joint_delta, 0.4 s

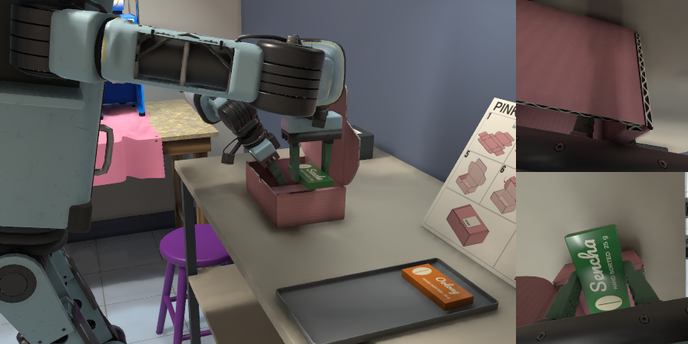R joints 92 30 -91 93 81 -85 -24, 480 -135 124, -1 0 -100, -100 5 1, 54. L joints 75 30 -93 99 33 -69 79, 512 115 24, 51 -2 -86, 4 100 0, 17. Torso joints 498. Base. Camera 33 -1086 494, 31 89 -33, 94 -34 -1

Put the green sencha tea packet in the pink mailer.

R492348488385493514539494 L490496494492477508511499 B500500500
